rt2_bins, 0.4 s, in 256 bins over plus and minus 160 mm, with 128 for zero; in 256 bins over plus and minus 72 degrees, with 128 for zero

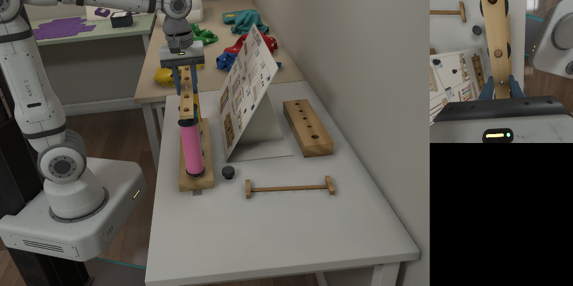R 345 206 207, 0 0 -100, -94 -35 0, 32. Camera 734 -673 623, -30 80 -53, 95 29 -9

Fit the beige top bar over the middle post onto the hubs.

0 127 128 127 128 128 128 195
